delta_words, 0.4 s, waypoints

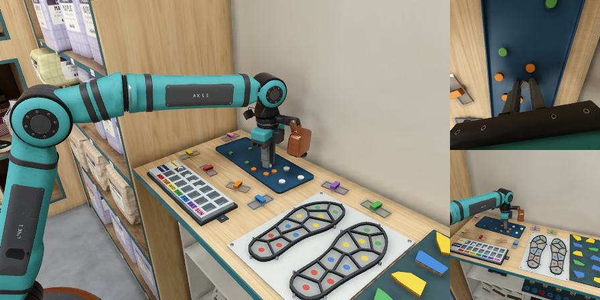R 96 503 874, 0 100 0, 63 0 77, 17. Camera 523, -3 46 89, 100 7 0

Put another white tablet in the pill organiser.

R left 3 up 12 near 2 tipaway 0 close 17
